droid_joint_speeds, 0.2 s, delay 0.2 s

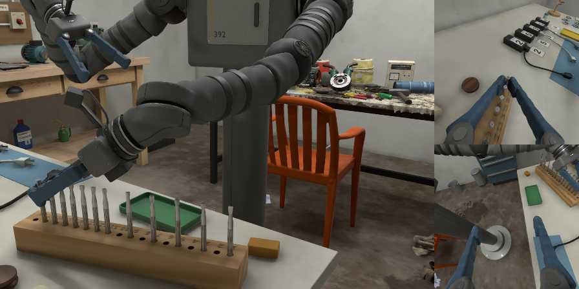R joints 17 52 6 125 -112 118 -71, 386 -239 252, 5 75 -66, 98 -16 -12, 124. L joints 65 -3 -48 29 110 -65 130, 747 -112 97, 23 -80 -56, -96 -28 1, 7. Camera 1197 368 367, -89 -35 -30, -36 93 0

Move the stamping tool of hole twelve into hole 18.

[0.00, 0.00, 0.00, 0.00, 0.00, 0.00, 0.00, 0.00, 0.04, 0.22, -0.05, 0.49, -0.03, -0.15, 0.40, 0.80]
